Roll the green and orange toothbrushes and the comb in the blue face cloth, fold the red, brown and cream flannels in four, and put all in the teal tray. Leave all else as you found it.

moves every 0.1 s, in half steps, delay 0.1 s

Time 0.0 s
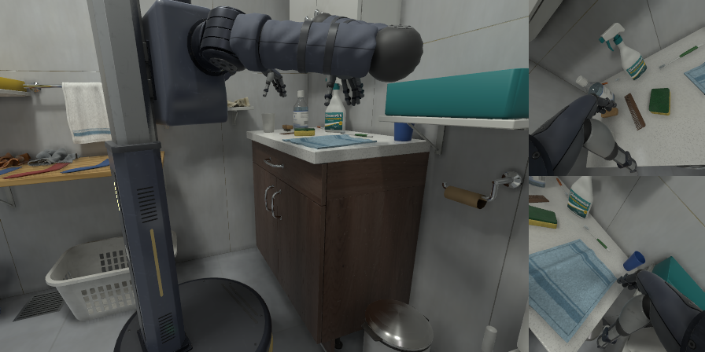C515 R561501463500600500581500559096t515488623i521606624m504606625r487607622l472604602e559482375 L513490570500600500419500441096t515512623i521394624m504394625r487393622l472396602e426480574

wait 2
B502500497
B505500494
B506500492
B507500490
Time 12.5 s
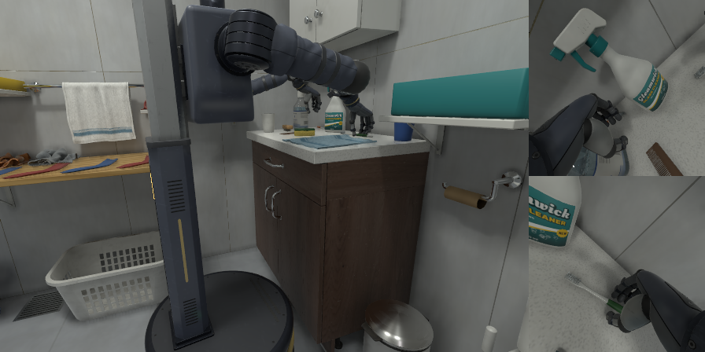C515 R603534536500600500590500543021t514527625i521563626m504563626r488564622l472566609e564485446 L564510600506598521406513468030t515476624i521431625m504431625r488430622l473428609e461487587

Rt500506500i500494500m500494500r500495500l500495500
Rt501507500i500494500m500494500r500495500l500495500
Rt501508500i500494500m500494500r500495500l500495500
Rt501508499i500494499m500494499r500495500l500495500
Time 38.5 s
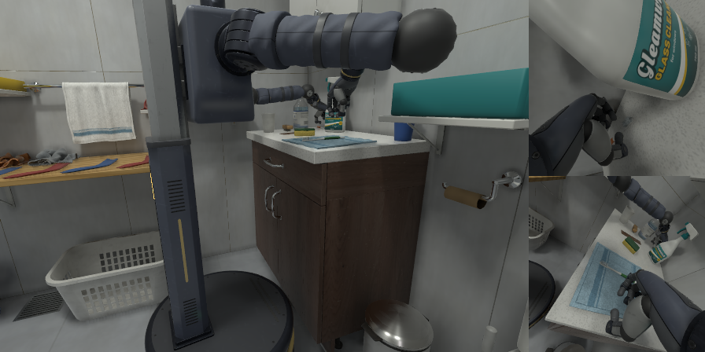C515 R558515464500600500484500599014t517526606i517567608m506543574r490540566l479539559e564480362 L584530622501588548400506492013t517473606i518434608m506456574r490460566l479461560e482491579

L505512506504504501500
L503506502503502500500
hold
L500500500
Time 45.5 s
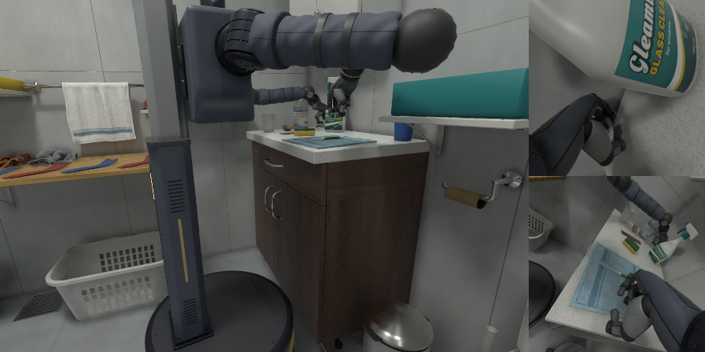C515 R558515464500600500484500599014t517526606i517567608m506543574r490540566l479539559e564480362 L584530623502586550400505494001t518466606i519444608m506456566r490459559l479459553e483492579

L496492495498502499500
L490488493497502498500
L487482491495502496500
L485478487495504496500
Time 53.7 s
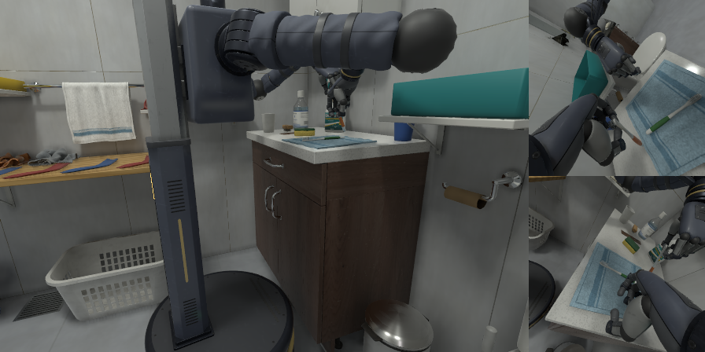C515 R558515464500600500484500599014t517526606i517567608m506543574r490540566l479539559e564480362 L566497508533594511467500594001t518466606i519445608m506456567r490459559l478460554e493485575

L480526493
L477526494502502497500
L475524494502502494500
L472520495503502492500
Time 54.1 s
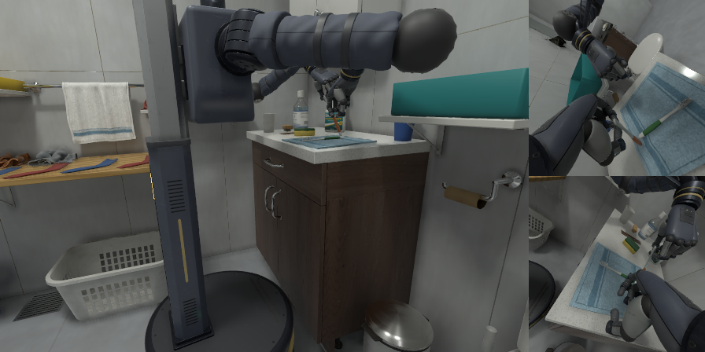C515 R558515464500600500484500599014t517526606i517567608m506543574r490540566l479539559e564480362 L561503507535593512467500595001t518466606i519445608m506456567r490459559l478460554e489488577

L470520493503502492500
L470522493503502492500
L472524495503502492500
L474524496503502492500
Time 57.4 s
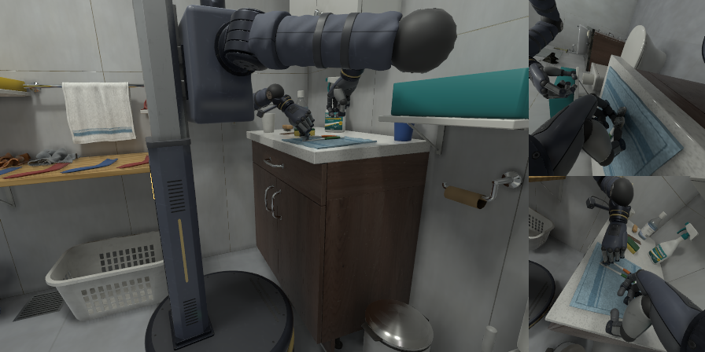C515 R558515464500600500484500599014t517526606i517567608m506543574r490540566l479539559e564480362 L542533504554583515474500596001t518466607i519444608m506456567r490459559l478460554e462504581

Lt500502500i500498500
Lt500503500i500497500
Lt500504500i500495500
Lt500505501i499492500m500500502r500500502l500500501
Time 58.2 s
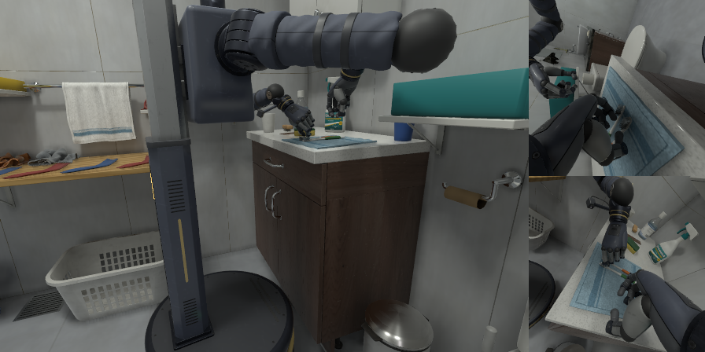C515 R558515464500600500484500599014t517526606i517567608m506543574r490540566l479539559e564480362 L542533504554583515474500596011t518471607i517433607m506457572r490459562l479462557e462504581

Li500501500r500500502
Li500503501r500500502l500500501
Lm500500501l500500501
Li500502500r499500502l500500501
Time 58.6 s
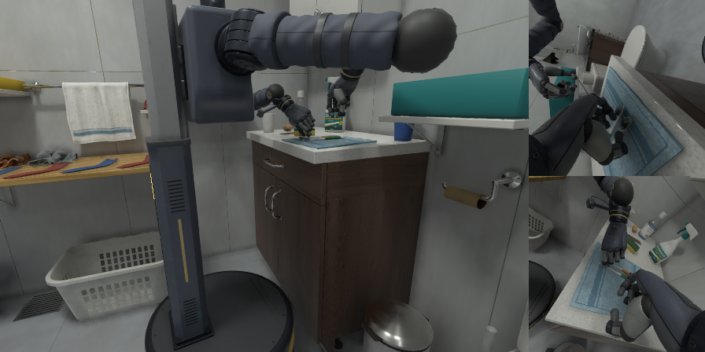C515 R558515464500600500484500599014t517526606i517567608m506543574r490540566l479539559e564480362 L542533504554583515474500596010t518471607i517435608m506457574r490459564l479461559e462504581

hold
Li500501500r500501501
Li500501500
hold
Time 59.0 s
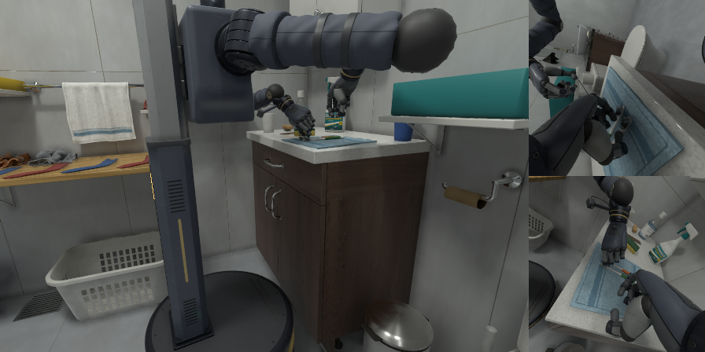C515 R558515464500600500484500599014t517526606i517567608m506543574r490540566l479539559e564480362 L542533504554583515474500596009t518471607i518436608m506457574r490460566l479461559e462504581

hold
hold
hold
hold
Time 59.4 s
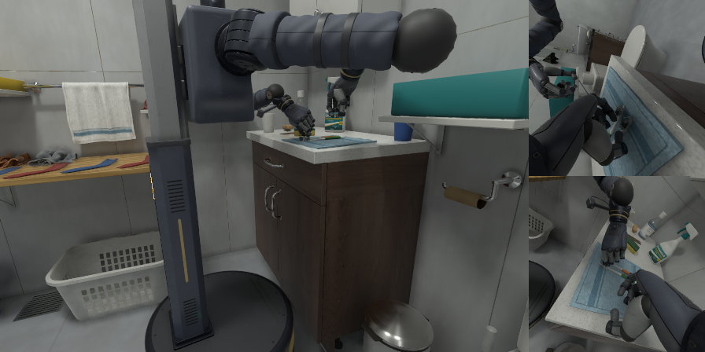C515 R558515464500600500484500599014t517526606i517567608m506543574r490540566l479539559e564480362 L542533504554583515474500596009t518471607i518436608m506457574r490460566l479461559e462504581

L499492502i500499500
L499482504498498503500
L500468507497496508500
L499460514497496510500t499504500i499496500e512466514
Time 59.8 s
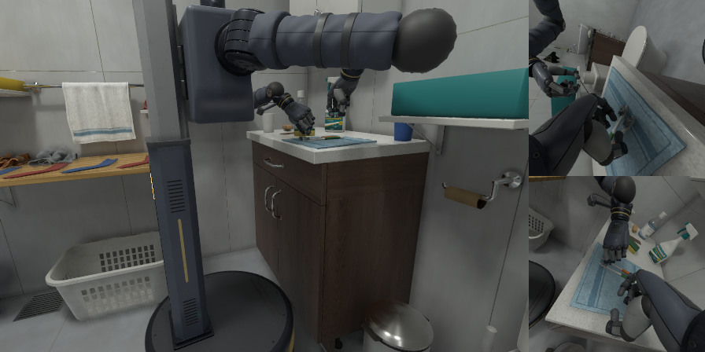C515 R558515464500600500484500599014t517526606i517567608m506543574r490540566l479539559e564480362 L542529504551584515472500596010t518471607i518435608m506457574r490460566l479461559e464502581

L501460533496494512500t498512502i498488500
L501466550495492514500i499488500
L499476563495494514500t498509501
L500486572495494514500t499503499
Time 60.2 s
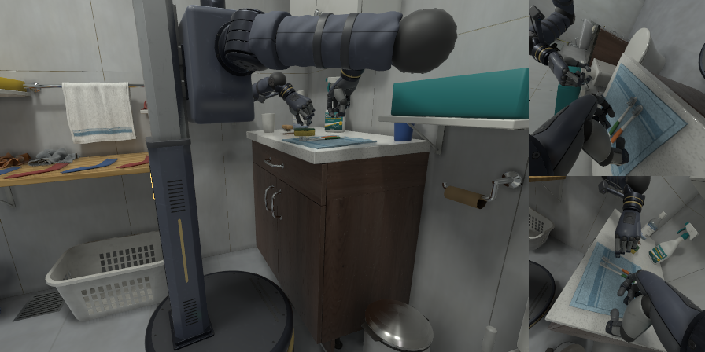C515 R558515464500600500484500599014t517526606i517567608m506543574r490540566l479539559e564480362 L541522516541590514467500595028t516483608i516423608m506457574r490460566l479461559e460494585

L501490574494492515500
L501490577494492515500
L501492577495492514500
L501492577495492514500
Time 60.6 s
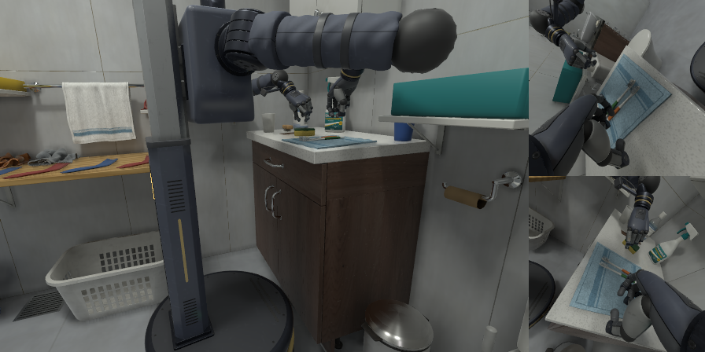C515 R558515464500600500484500599014t517526606i517567608m506543574r490540566l479539559e564480362 L541520533530595512462501592029t515483607i516422608m506457574r490460566l479461559e452488588

L501494577495492514500
L502496576495492514500
L502500576495494514500
L501502577496494512500
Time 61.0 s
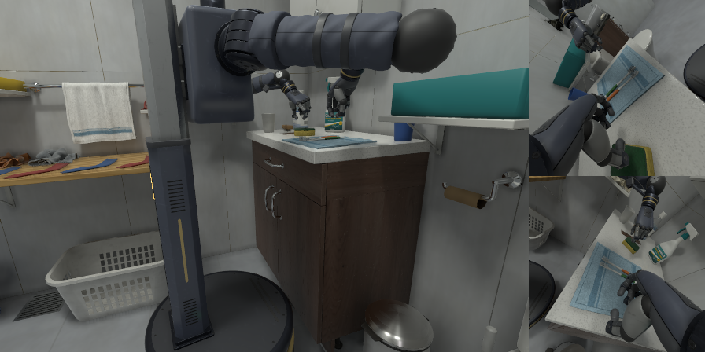C515 R558515464500600500484500599014t517526606i517567608m506543574r490540566l479539559e564480362 L541519548521597509457501590029t515483607i516422608m506457574r490460566l479461559e449486589

L502506576495494511500
L502508576495494511500
L502510576496494512500
L504510577497494510500
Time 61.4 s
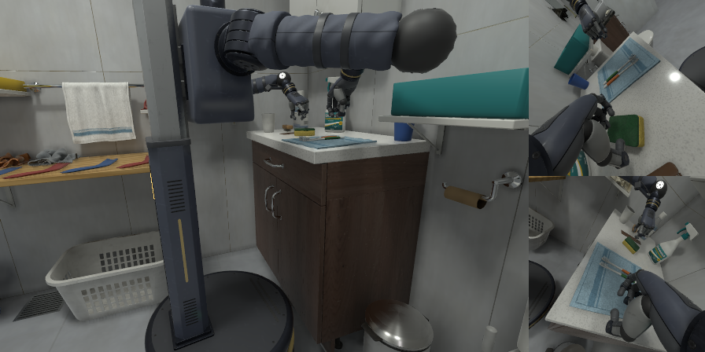C515 R558515464500600500484500599014t517526606i517567608m506543574r490540566l479539559e564480362 L541521567511599505453501588029t515483607i516422608m506457574r490460566l479461559e449486589

L503510574496494509500
L502512573496494509500e517496500
L502522566496496509500
L502534556496496509500
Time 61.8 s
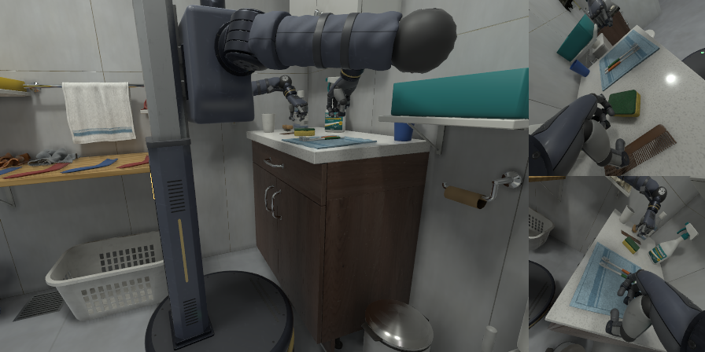C515 R558515464500600500484500599014t517526606i517567608m506543574r490540566l479539559e564480362 L541525582504600501449501586029t515483607i516422608m506457574r490460566l479461559e453486588

L501544540497496508500
L500544527498498506500
L498534516
L499522509
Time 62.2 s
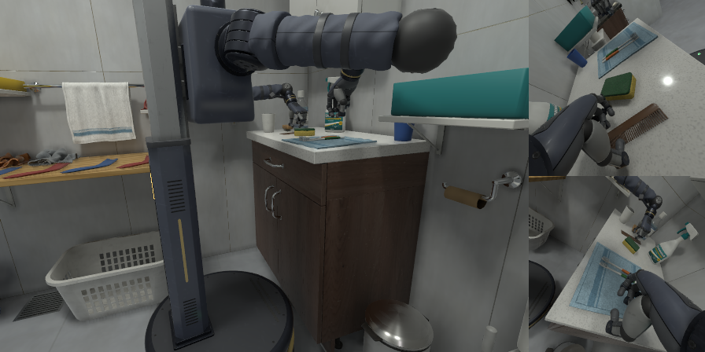C515 R558515464500600500484500599014t517526606i517567608m506543574r490540566l479539559e564480362 L541534588501600500448501586029t515483607i516422608m506457574r490460566l479461559e456489587

L499510504502498501500
hold
L501500498500500500500
hold
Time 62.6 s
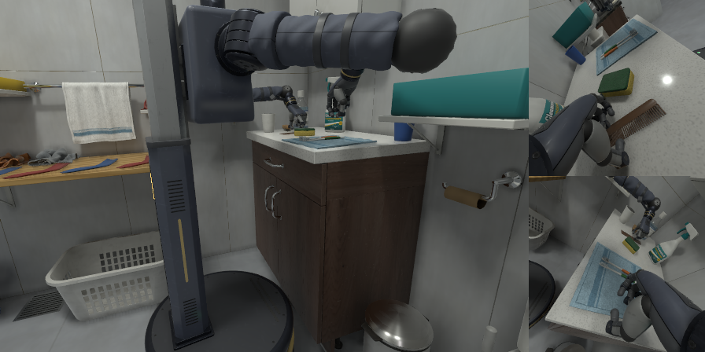C515 R558515464500600500484500599014t517526606i517567608m506543574r490540566l479539559e564480362 L541535588500600500448500585029t515483607i516422608m506457574r490460566l479461559e457489587

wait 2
L499502502
L499504502
L500506500
L501508498
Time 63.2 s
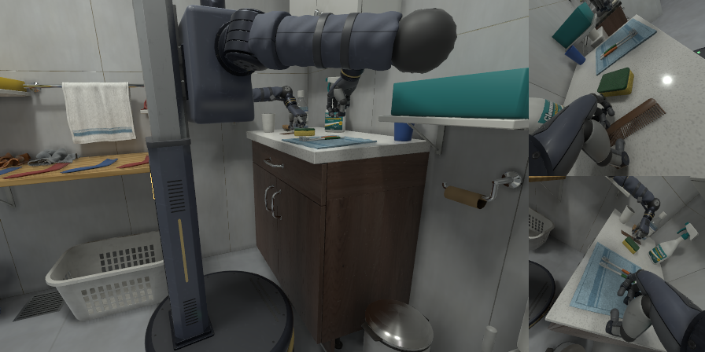C515 R558515464500600500484500599014t517526606i517567608m506543574r490540566l479539559e564480362 L541535588500600500448500585029t515483607i516422608m506457574r490460566l479461559e457489587

L500510500
L500510500
L500508500
L498506499
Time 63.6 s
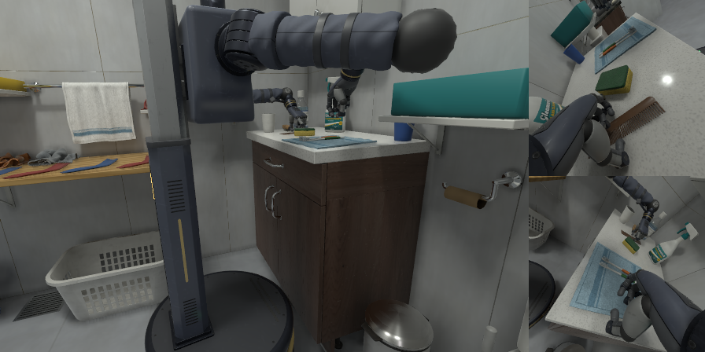C515 R558515464500600500484500599014t517526606i517567608m506543574r490540566l479539559e564480362 L541538588500600500448500585029t515483607i516422608m506457574r490460566l479461559e457490587

hold
L500500500
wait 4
L500502500
hold
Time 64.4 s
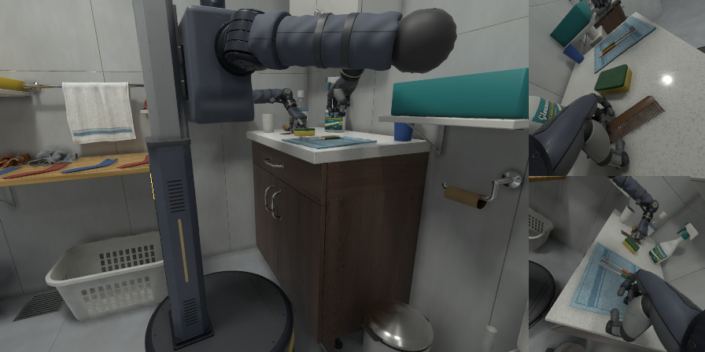C515 R558515464500600500484500599014t517526606i517567608m506543574r490540566l479539559e564480362 L541538588500600500448500585029t515483607i516422608m506457574r490460566l479461559e457490587

L500502500
L498502499
L498502499
L500502500
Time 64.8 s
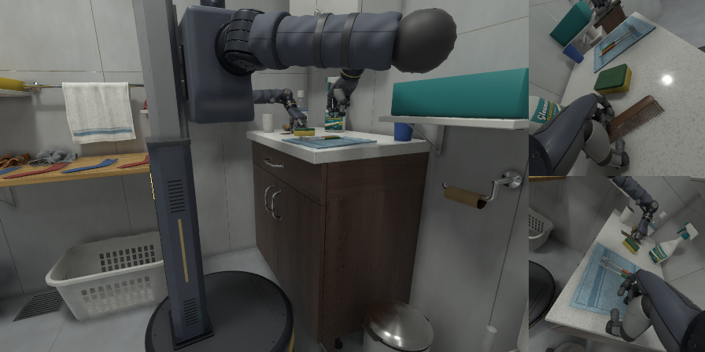C515 R558515464500600500484500599014t517526606i517567608m506543574r490540566l479539559e564480362 L541539588500600500448500585029t515483607i516422608m506457574r490460566l479461559e457491587

Li499500500
Lt500501500
hold
Lt501501500i500499500
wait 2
Lt501495499i501505500
hold
L500500500
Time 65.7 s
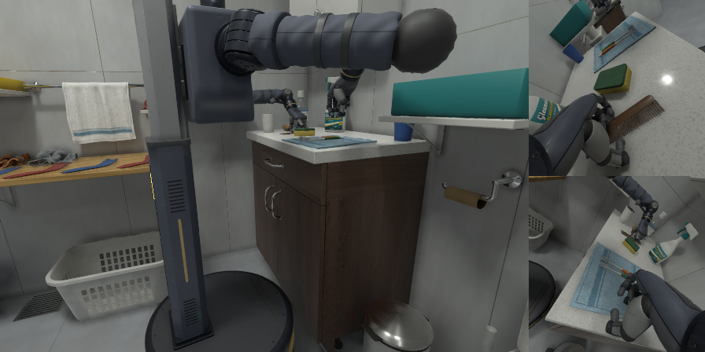C515 R558515464500600500484500599014t517526606i517567608m506543574r490540566l479539559e564480362 L541539588500600500448500585023t517480606i517426607m506457574r490460566l479461559e457491587

Lt500497500i500505500
Li500505500
Lt500499500i500502500
Lt500500499m500500499
Lt500498499i501503498m500500497r500500497l500499498
